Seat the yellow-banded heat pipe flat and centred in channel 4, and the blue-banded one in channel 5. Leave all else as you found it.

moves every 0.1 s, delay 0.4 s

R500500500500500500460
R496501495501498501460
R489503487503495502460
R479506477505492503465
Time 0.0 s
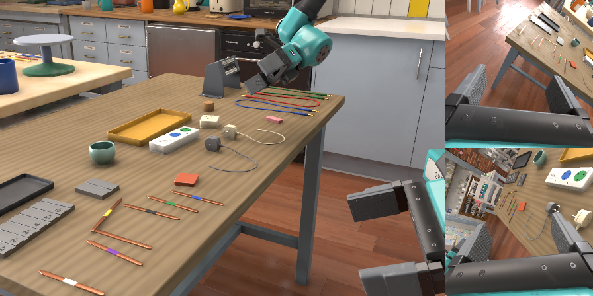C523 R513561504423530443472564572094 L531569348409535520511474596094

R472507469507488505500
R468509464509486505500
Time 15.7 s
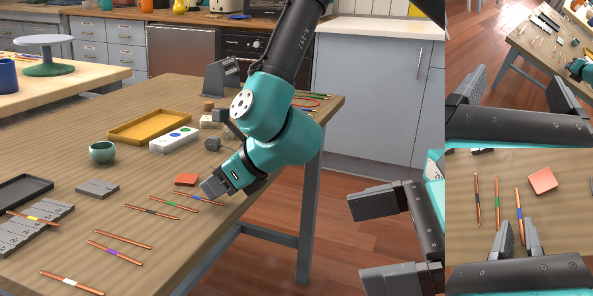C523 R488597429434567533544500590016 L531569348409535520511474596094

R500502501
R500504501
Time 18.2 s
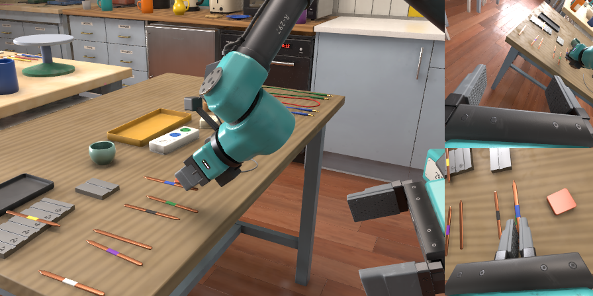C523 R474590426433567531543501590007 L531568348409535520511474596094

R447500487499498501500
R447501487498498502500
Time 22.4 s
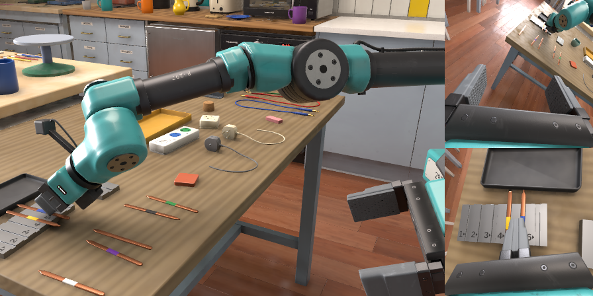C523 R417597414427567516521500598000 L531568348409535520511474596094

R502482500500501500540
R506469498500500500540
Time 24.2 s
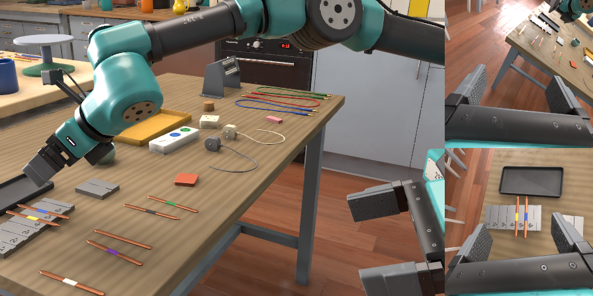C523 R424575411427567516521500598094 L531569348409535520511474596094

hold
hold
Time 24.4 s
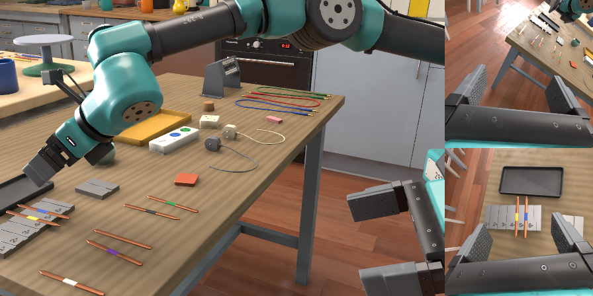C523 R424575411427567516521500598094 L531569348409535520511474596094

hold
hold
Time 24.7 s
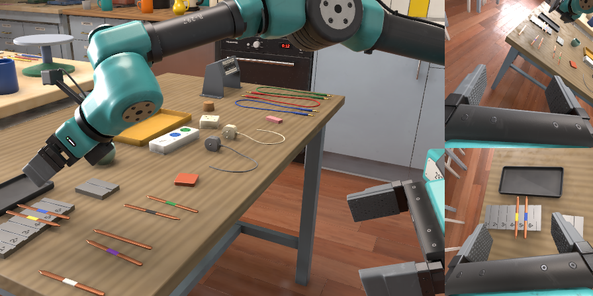C523 R424575411427567516521500598094 L531569348409535520511474596094

done
